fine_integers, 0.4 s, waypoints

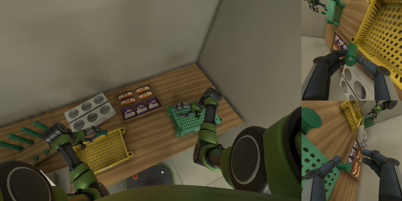R 459 -241 163, 7 91 -41, 26 38 89, 52, tips 0 -35 145, 12 34 146, -12 34 146. L 387 264 167, 31 -73 -60, -42 47 -78, 17, tips 0 17 144, 12 -19 147, -12 -15 146. Base. Camera 99 -10 973, 50 -7 -86, -14 -99 0
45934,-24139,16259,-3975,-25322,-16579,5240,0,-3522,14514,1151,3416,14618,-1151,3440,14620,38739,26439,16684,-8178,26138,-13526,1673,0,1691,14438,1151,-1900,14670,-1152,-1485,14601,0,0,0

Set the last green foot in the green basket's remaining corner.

41638,-10455,16195,-3449,-21692,-19538,5263,0,-3487,14521,1152,3422,14612,-1152,3457,14619,38164,14508,16324,-7320,23873,-19213,185,0,-371,13466,1152,203,13868,-1151,184,13906,-3,3,1
